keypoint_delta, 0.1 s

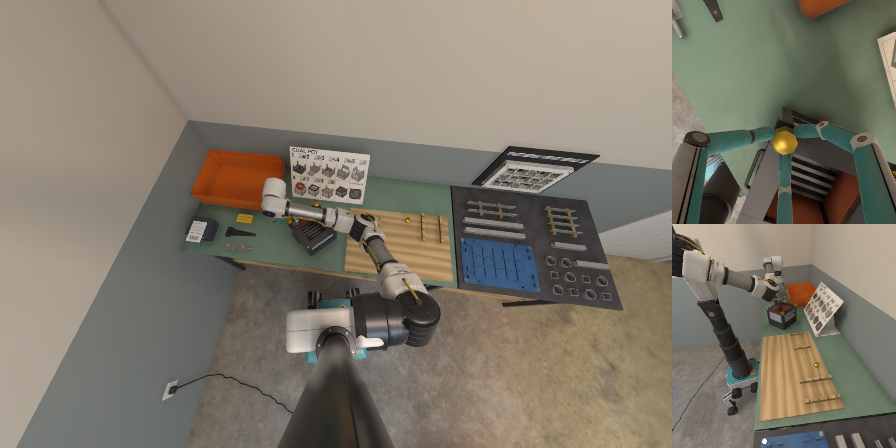R -233 1019 442, 0 100 0, 88 0 48, 25, tips 0 -18 199, 17 9 200, -16 10 199. Base. Camera 1973, 0 92 39, 100 0 0

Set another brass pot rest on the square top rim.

R499500499492500508508500493t500498500i501501500m499500500 B500500500
